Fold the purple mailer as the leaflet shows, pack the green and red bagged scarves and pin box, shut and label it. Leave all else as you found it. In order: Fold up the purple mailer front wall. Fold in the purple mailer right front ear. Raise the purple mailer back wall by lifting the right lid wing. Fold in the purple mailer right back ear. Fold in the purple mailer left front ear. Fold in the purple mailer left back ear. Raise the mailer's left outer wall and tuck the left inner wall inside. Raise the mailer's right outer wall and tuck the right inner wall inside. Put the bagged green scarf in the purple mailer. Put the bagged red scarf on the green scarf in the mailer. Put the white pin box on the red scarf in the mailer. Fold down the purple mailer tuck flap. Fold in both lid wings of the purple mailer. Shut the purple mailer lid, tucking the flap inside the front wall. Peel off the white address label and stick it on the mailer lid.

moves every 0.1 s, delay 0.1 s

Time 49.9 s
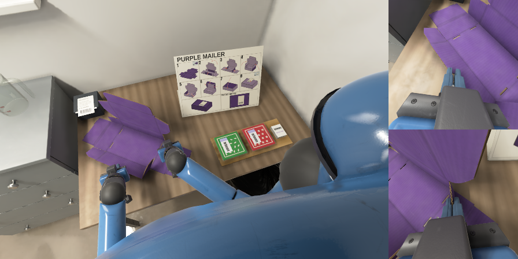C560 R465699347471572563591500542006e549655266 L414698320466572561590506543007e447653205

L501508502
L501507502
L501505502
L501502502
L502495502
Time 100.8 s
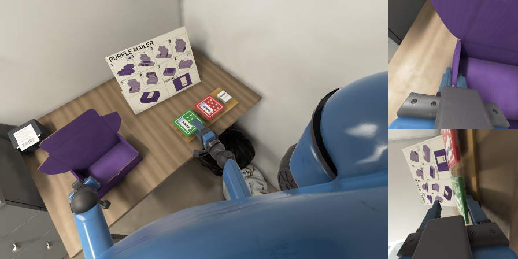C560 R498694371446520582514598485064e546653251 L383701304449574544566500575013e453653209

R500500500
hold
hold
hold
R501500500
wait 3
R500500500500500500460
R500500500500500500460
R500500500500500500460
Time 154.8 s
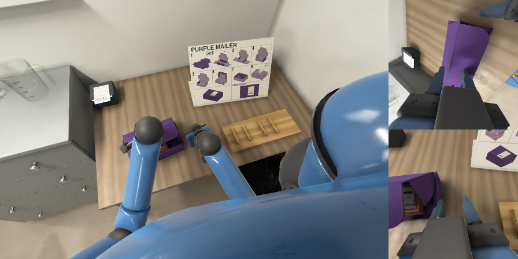C560 R494682359470572562586492551044e553653253 L455661341478587543539548422042e450652249

R481499538497466495500
R480498539497464495500 L501502499
R480498538497464494500 L501504499
R480499538497465494500 L501504499
R477500535496465494500 L501503498
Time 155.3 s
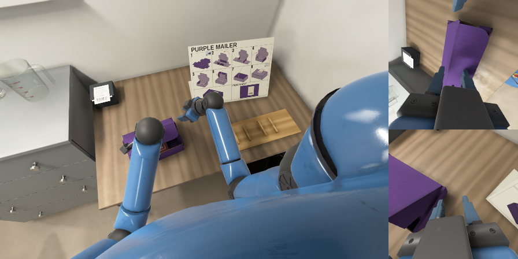C560 R483682380447580528536491593044e537654284 L455662340478587543539549422042e450652249

R470501528496465495500 L501503498
R460504516497467495500 L501503498
R449509500497473495500
R442512488498477496500 L500501499
R440514483498479497500
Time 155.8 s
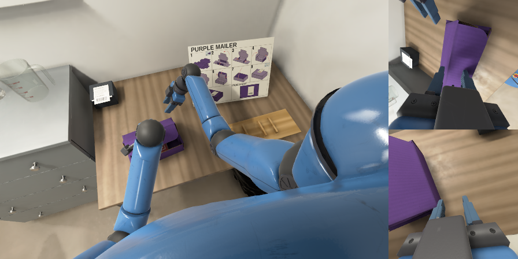C560 R461685388449585490476497597044e523639319 L456663339478587543539549422042e450652247

R443518480498483497500
R451526473499490498500
R465528470500495499500
R487519477
R501509487
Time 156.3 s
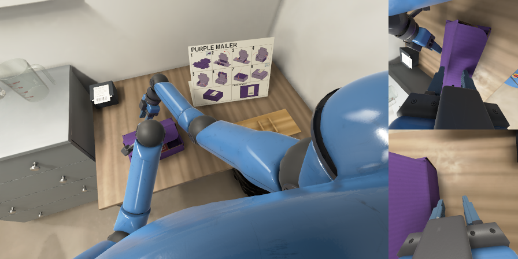C560 R436696375456587476454501589044e506628325 L456663339478588543539548422042e450652247

hold
hold
hold
hold
hold
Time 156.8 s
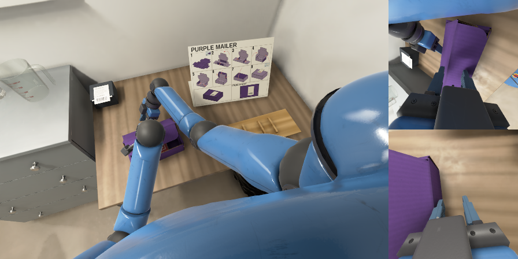C560 R436697373456587477454500589044e507631322 L456663339478588543539548422042e450652248

hold
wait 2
L501507495500501500500
R500500500 L502513491500503500500
R500500500 L502516493
L500517497
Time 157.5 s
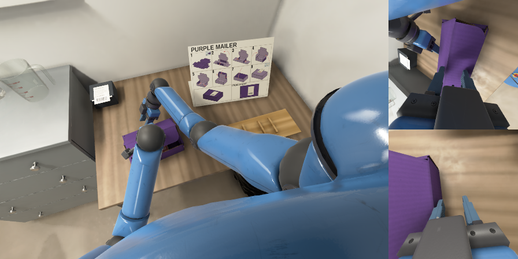C560 R436697373456587477455500589044e506631322 L456667337479588544537548421042e449653244

L499517501501500501500
L498516503502500501500
L498516504
L498516504502500501500
L499516502504500502500
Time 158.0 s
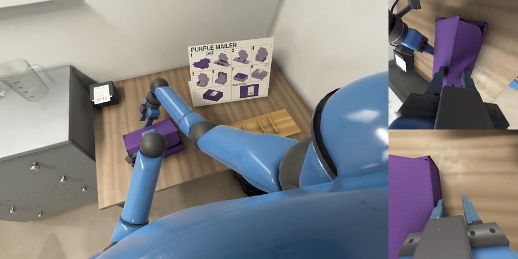C560 R436697374456587477455500589044e506631322 L456675338479586546537550422042e448654240

L500516499507500503500
L500514498510500505500
L501512497510500505500
L501508496498500499497
L502505496483500492500
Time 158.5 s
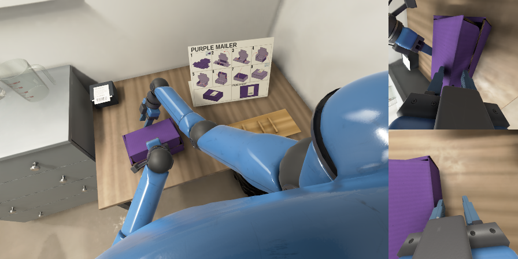C560 R436697374456587477455500589044e506631322 L457683337474578556533562429042e446655231

L502506497477500489500
L502508497479500490500
L502512496480500491500
L502514496481500491500
L501511497488500494500
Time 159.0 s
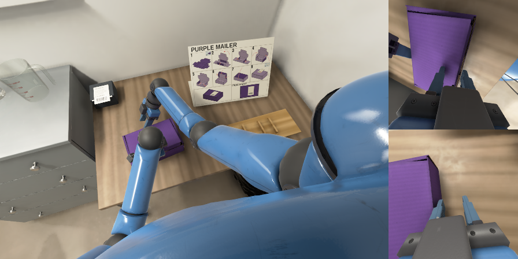C560 R436698373456587477455500589044e507631322 L458687334490597522541525412040e448653245

L500507499
L500506499499500500500
L500505499499500500503
hold
L500499501501499500500
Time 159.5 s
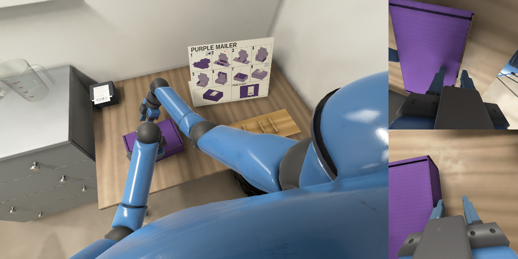C560 R436697373456587477455500589044e506631322 L458691334493599515542516411040e448652249

L498488502510497503500
L494476504519494505500
L486475508518487499500
L479481512512481491500
L476486514508478486500
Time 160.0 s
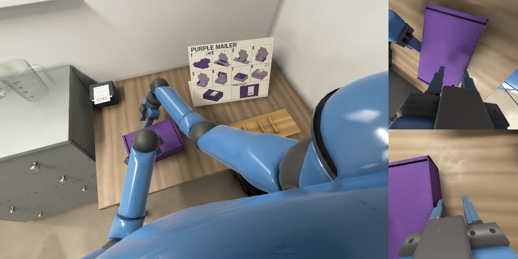C560 R436697374456587477455500589044e506631323 L453682337489593535555535424042e447654243

R500501501 L475488516507477484500
L475488516506478484500
L476487514506478484500
L476487513506477484500
L476487514507477484500
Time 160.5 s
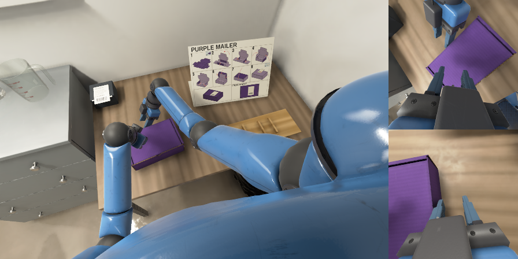C560 R437698373456587477455500589044e507631322 L440675345500590544589520459042e443653245

L476488514507478485500
L478489513506480486500
L486493508503487491500
L495497503
hold
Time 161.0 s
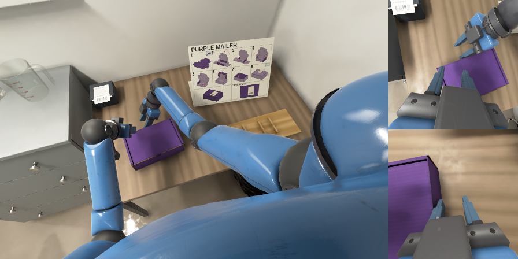C560 R437698373456587477455500589044e507631322 L430670351504585553600500492042e440652248

hold
hold
hold
L500501500
hold
hold
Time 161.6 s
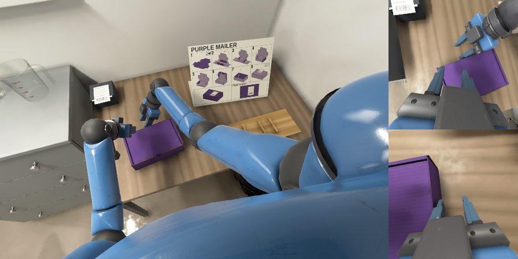C560 R437697373456587477455500589044e507631322 L430670351504585553600500492042e440652248

L500500500
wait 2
R501500500 L502500500
R504500501500501500500 L504500501 B501501502
R508500502 L507500502500501500500 B501502505
R512500503500502500500 L510499503500502500500 B502503508
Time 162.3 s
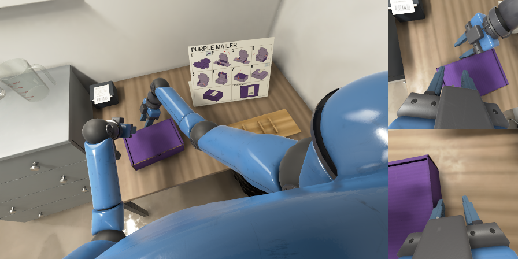C560 R437698374456587477455500589044e507631322 L430670351504585553600500492042e440652248

R515500503500502500500 L513499504500503500500 B503504511
R518500503500503500500 L516500505500503500500 B504504513
R521499505500503500500 L519500505500503499500 B504505515
R525500505500503500500 L522500506501503499500 B504506517
R527500505500504500500 L525499506501504500500 B505507518
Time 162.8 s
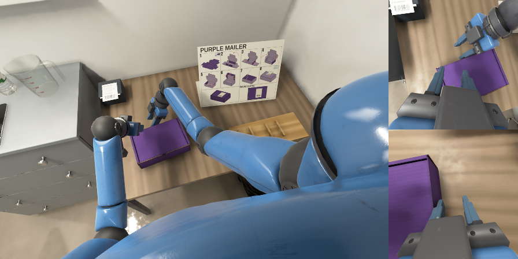C560 R446697376454587479459500591044e513636319 L438670354507585552599500487042e441652250

R529500504500504500500 L526499505500504500500 B505507520
R531500504500504500500 L527500506500504500500 B505507521
R532500504500504500500 L529500506500505500500 B506508522
R533500503500505500500 L531499505500505500500 B506508522
R533500503500505500500 L530500504500505500500 B506508523
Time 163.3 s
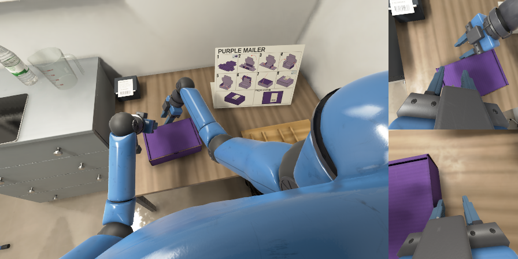C560 R463697378453587483466500594044e522641315 L453670357511585552598500479042e444651253

R534500502500504500500 L529500504500505500500 B506508523
R533499502500504500500 L530499503500504500500 B506508523
R531500501500504499500 L529499503500504500500 B505507521
R530500501500504499500 L528499503500504499500 B505507520
R529500500500504500500 L526500502500504499500 B505507519
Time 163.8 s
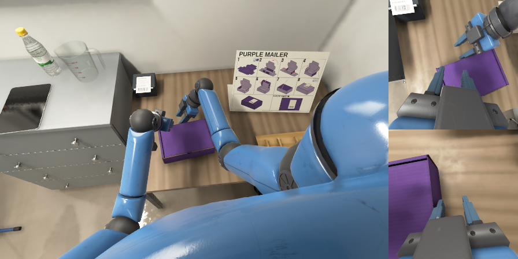C560 R481697380452587488475500597044e531646310 L470670359515585551596500471042e449650256

R527500500500504500500 L524500501500504500500 B505507518
R523500499500503500500 L521499500500504500500 B505506516
R520500499500503500500 L518499500500503500500 B504505514
R517500499 L515500500500502500500 B503504512
R514500499500502500500 L513500500500502500500 B502503510
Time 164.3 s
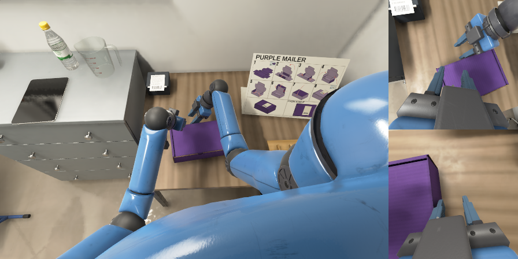C560 R495697379451587491481500598044e536648306 L482670360519585549593500464042e453648258

R510499499 L510500500 B502502507
R506499500 L506500500 B501501504
R503500500 L502499500
hold
hold
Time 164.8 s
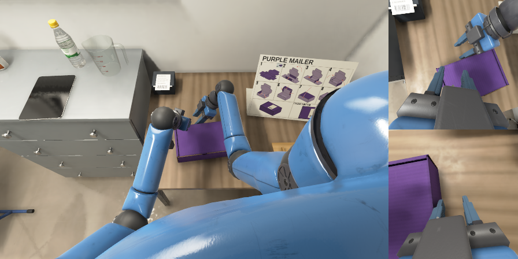C560 R500697379451587492483500599044e538648305 L487670360520585549593500463042e454648259

hold
hold
R495478508503501499486
R489459517507503498500
R477464524516506495500
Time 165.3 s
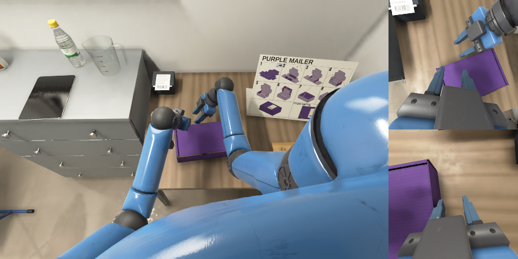C560 R498691382451587495484496599044e537648305 L486670360520585549593500463042e454648259

R467479526524509492500
R462488526529511491500
R462491526530511491500
R468494522525509493500
R483497511514505497500
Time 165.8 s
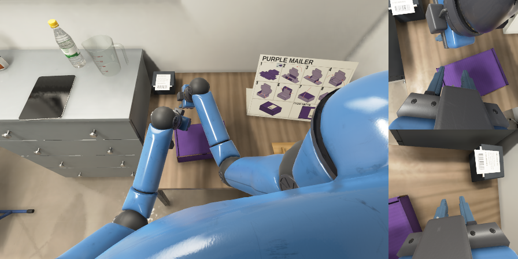C560 R480681396468584543497454589030e530650300 L487670360520585549593500463042e454648259

hold
R501500501501500500500
hold
hold
R496500502503501499500 L480498482500494500500
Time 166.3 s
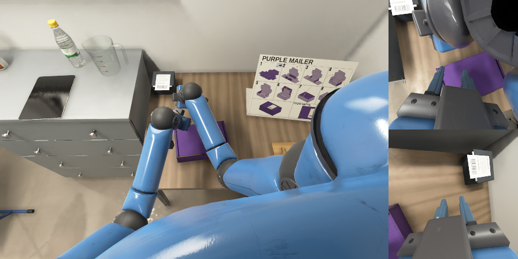C560 R478681398471581550499447585030e528650297 L486670360520585549593500463042e454648259

R492500506506502498500 L460497465500488500500
R485498510511504496500 L452497457500486500500
R479495514516506495500 L452497457500485500500
R476496517518507495500 L452497458500485500500
R477498518518507495500 L452497459500486500500
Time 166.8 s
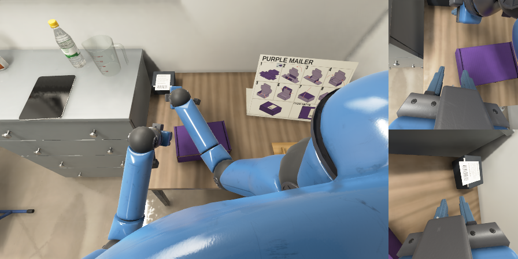C560 R471680403480571567501432573030e526650297 L465669341508585553599500485042e447654242

R478502517518507494500 L453497459499486500500
R477504517518507494500 L456497461499486500500
R477506517518506494500 L472498475500491501500
R478506516517506495500 L490500491
R486505509510503497500
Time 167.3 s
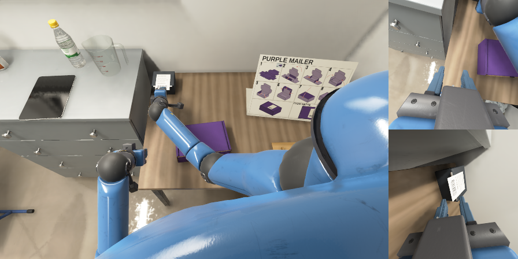C560 R458682413496546589499411546030e515646302 L445667324497585553600500505042e444655223

R496502503503501499500
hold
hold
hold
hold
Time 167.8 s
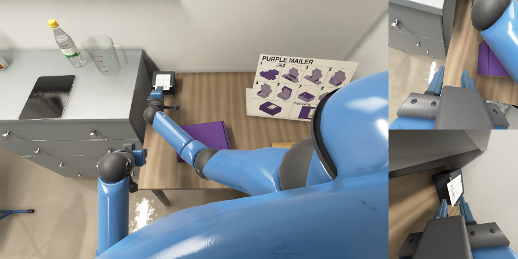C560 R456683414499541591499409541030e510643304 L445667324497585553600500505042e443655222

R499503507
R499505513
R500505514
R500506513
R500506513
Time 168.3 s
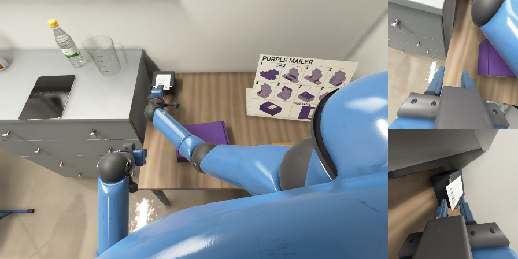C560 R455685419499541591499409541030e508640308 L445667323497585553600500505042e444655222

R500505513
R500503508
R500501502
hold
hold
R500499499500500500470
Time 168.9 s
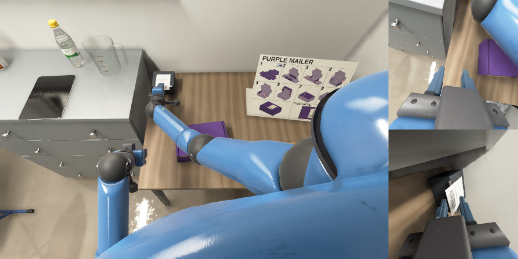C560 R456687424499541591499409541030e505636313 L445667324497585553600500505042e444655222

hold
R500500500
hold
hold
R500501500500500500500
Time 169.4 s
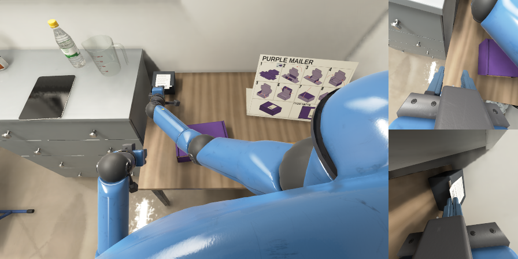C560 R455687424499541591499409541001e505636313 L445667324497585553600500505042e444655222

R500500495
R500492488
R500483482
R501478481
R508481476501500500500
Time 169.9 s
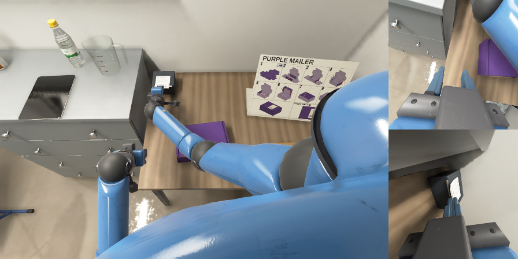C560 R455682419499541591499409541000e508640307 L445667323497585553600500505042e444655221

R520486467504499500500
R529488461505498501500
R533488459506498501500
R534487458506498500500
R533488457506499500500
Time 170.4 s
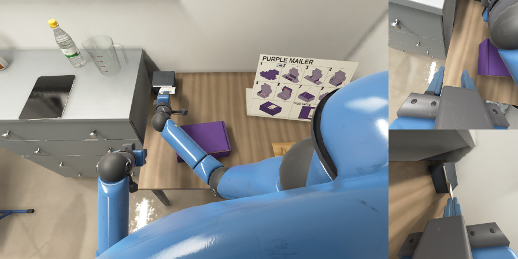C560 R466674401496535594499406535000e524652289 L445667323497585553600500505042e444655222

R532492457506499500500
R532496458506498500500
R533500458506498501500 L509501508500503500500
R533504458506498501500 L526501522500508500500
R533505458506498500500 L537502532500511500500
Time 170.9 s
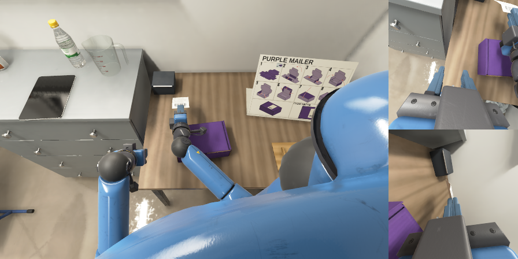C560 R484670378493526596499403525000e547655266 L447668325498585553600500504042e444655223

R533506458506498500500 L540502536500512500500
R532506458506498501500 L540502536500512500500
R532505458506498501500 L540502535500512499500
R532505458506498500500 L539502534500513499500
R532506458506499500500 L539502534500513500500
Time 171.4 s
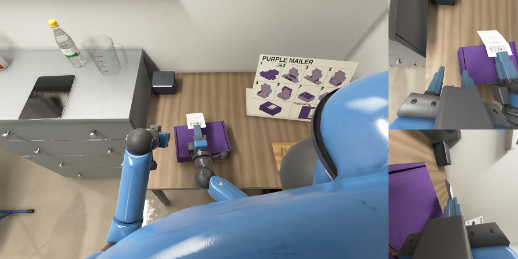C560 R502673354488515598499401515000e570647248 L468669344510585552598500482042e447653243

R525505468505499500500 L531502526500510500500
R512502485 L514501513
L502500503
hold
hold
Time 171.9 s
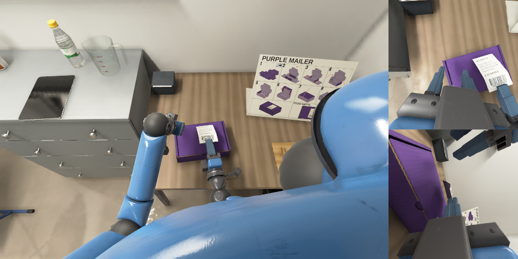C560 R512675340486509599499400508000e585640246 L480670354516585550595500468042e451650254

hold
hold
R499500501 L499500500 B500500499
R497500501500499500500 L497500499500499500500 B500500497
R495500500 L495500499 B500500495
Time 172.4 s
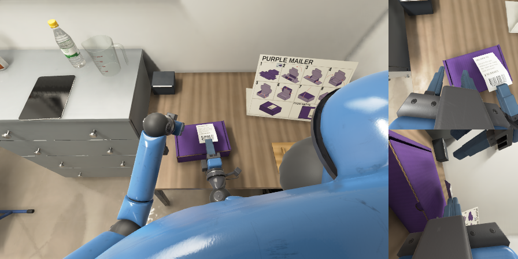C560 R512675341487509599498400508000e584640246 L480670354517585550595500468042e451650254

R494500500500499500500 L493499499500499500500 B500500493
R492500500500498500500 L492499498500498500500 B500500491
R491500501500497500500 L491500498500497500500 B500500489
R490499501500497500500 L488500498500497500500 B500500487
R489499500500497500500 L486500497500497500500 B500500485
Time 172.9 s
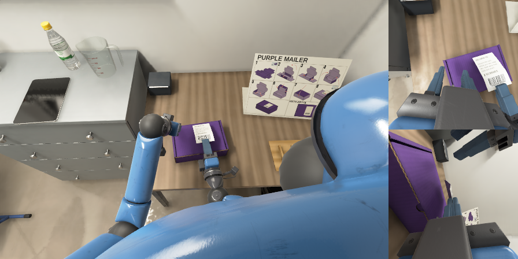C560 R508675341483508598498400508000e584641248 L476670354515585551596500472042e450651252

R487500500500497500500 L485500496500497500500 B500500484
R486500501500496500500 L485500496501496500500 B500500482
R484500500500496500500 L484500496500496500500 B500500481
R484500499500496500500 L483499495500496500500 B500500480
R483500500500495500500 L481499495500496500500 B500499479
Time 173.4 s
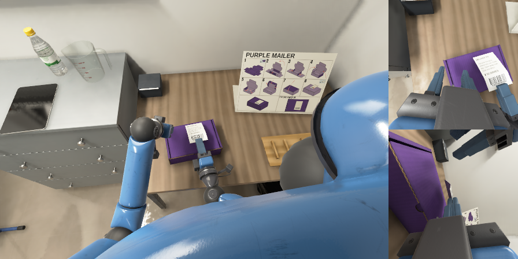C560 R501675341477508597498400508000e582643250 L468670352512585552598500478042e448652249

R483499500500495500500 L480500494500495500500 B500499478
R483499499500495500500 L481500494500495500500 B500500477
R482500498500495500500 L481500493500495501500 B500500477
R480500498500495500500 L480500492500495501500 B500500477
R481500498500495500500 L480500492500495500500 B500500477
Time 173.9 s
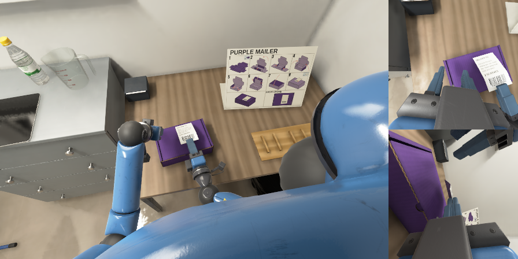C560 R491675341468508594497400508000e579645253 L457670348507585553599500487042e446653245

R482500497499495500500 L480500492500495500500 B500500476
R482499497499495500500 L481500491500495500500 B500500476
R482499497500496500500 L482500491500496500500 B500500477
R483500497500496500500 L482499492500496500500 B500500478
R483500497500495500500 L483500492500496500500 B500500479
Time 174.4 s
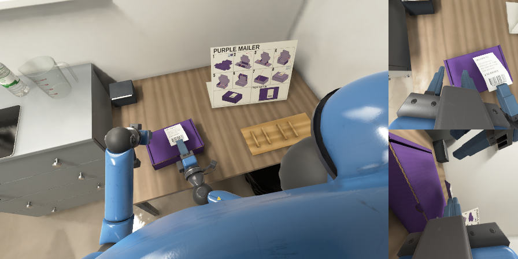C560 R481675340460509591496400508000e575647257 L446670344502585553600500496042e444654240

R484500496500495500500 L484500492500496500500 B500500480
R486500496500496500500 L485500492500496500500 B500500481
R487500497500496500500 L486500492500496500500 B500500482
R487500497500497500500 L487500492500496501500 B500500484
R489499497500497500500 L489499493500497501500 B500500486
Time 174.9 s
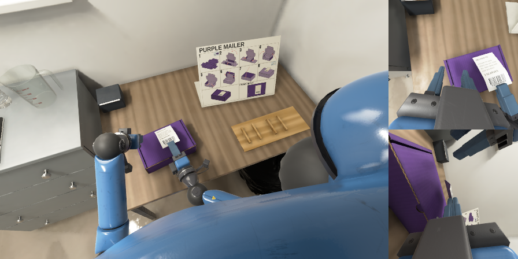C560 R473675338453509588496400508000e573649259 L438670339499585553600499503042e443655236

R490499497500497500500 L490500494500497500500 B500500487
R492500497500498500500 L491500495 B500500488
R493500497500498500500 L493500496500498500500 B500500491
R495500498 L495500497 B500500493
R496500499500499500500 L496499498500499500500 B500500495
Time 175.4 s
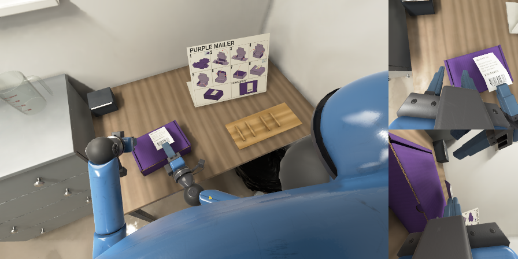C560 R468675336449509585495400507000e571650260 L432670336496585553600500508042e443655233

L498499498 B500500497
R499500500
hold
hold
L502500502
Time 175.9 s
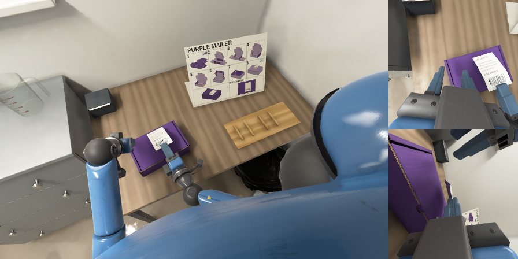C560 R466675336448509585495400507000e570650261 L431670335495585553600500509042e443655233

R501505500 L514504512500501500500
R502510501 L526508523500502500500
R503511502 L532509527500503500500
R503511502 L532509528500503500500
R502512501 L532511527500503500500
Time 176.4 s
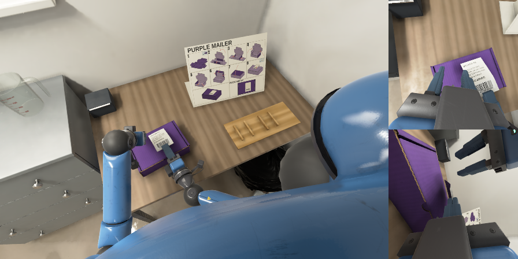C560 R467679336448509585495400507000e570650261 L443673345497585553600500506042e444654239

R501512500499500500500 L531513525500503500500
R500512500 L527521521
R500511500499500499500 L521527515
R500506500 L512523508500501500500
L504515502
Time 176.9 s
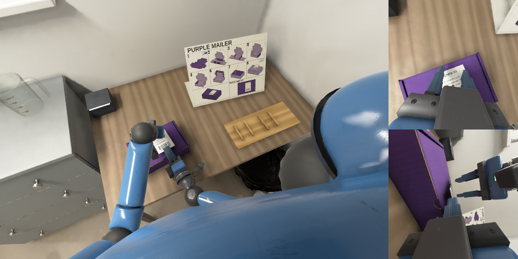C560 R468686337448510585494401509000e568651261 L457684357498585553600501503042e447652248

L500510499
L499509499
L499506499
R500500499
hold
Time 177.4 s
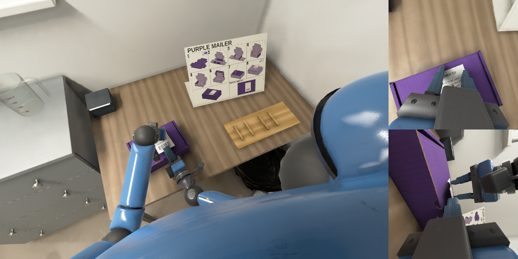C560 R468686337448510585494401509000e568651261 L457688357499585553600500502042e447652248

hold
R500500499500500500513
hold
hold
hold
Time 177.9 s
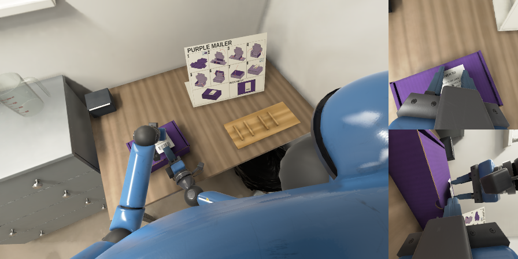C560 R468686337448511585494401509004e568651261 L457688357498585553600501502042e447652248

hold
hold
hold
hold
R503498496
